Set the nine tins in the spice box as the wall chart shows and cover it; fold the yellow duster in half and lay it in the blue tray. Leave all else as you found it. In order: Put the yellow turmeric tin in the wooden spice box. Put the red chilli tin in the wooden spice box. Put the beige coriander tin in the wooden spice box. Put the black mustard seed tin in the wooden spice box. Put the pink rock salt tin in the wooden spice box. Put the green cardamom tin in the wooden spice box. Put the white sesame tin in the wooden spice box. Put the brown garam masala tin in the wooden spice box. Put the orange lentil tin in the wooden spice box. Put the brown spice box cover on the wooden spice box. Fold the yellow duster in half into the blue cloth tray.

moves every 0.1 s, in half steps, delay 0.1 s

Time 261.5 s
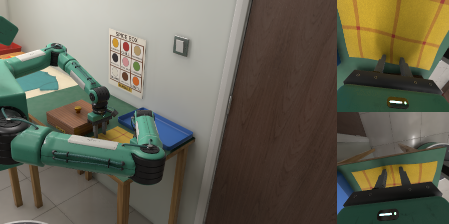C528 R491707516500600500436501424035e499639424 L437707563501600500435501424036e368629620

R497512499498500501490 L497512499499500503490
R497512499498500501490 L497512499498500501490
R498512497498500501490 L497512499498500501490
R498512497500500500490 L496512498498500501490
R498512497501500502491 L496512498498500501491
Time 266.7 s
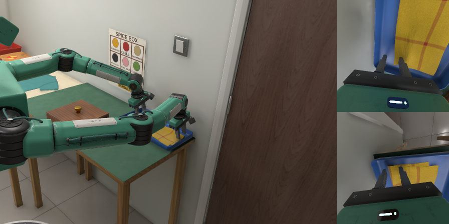C528 R537704573517596520438527426035e487642477 L482703620518596521438528426035e381632613

hold
R500502500 L497510499
R502502503503500498500 L498510501502500499500
R505500504504500495500 L502510503505500497500
R506500506506500494500 L505508509509500495500
R508498509509500495500 L506508510509500495500
R507490508507500496500 L505500509506500494500
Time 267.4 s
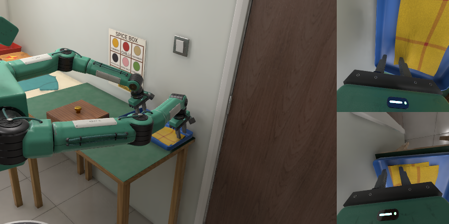C528 R538704574520595523439530427036e488642477 L483702621520595523439531427036e381632613

R503476505 L503486505
R501458502 L500468504e503482498
R499442498 L499446503
R492438486498500501540 L490438494499500503540
R482444469492500507540 L475442482494500506540
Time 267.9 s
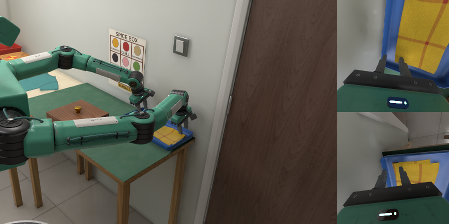C528 R539696575522594526440534428036e489639475 L484696623522594526439534428036e380628613

R476446447487500510540 L459444471489500509540
R466444432484500512540 L444442461485500514540
R461442423483500515533 L436440454481500516533e472466512
R458442418481500516500 L432438452481500516500
R458442421481500516500 L433438454481500516500
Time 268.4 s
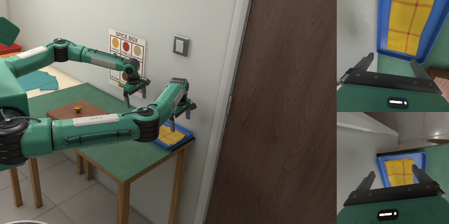C528 R532681561513598515437520425110e493630465 L473681615513598515437520425110e373620617

R461444426481502516500 L437444456481500516500
R469454439485502514500 L449454465485500514500
R477468458490500511500 L464468475490500511500
R485482471492500507500 L477480485494500506500
L490492492
